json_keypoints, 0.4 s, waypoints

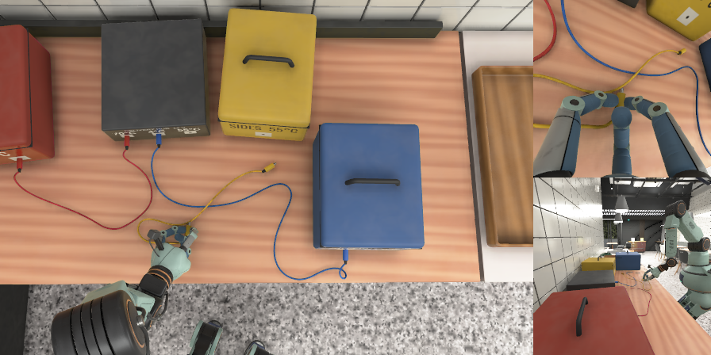R 371 233 26, 74 2 -67, 6 -100 3, 13, tips 0 -14 140, 3 8 145, 18 -11 96. Base. Camera 377 38 1192, 17 6 -98, 41 -91 2
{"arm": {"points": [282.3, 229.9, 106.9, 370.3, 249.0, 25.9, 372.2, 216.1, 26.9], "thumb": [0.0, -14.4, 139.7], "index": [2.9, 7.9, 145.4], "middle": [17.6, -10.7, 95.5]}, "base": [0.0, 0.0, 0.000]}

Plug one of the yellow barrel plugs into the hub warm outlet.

{"arm": {"points": [436.4, 272.0, 136.0, 516.9, 304.0, 52.3, 521.4, 284.5, 51.5], "thumb": [0.0, -3.8, 133.2], "index": [-1.5, -7.4, 138.6], "middle": [17.7, -10.7, 95.5]}, "base": [0.1, 0.1, 0.000]}
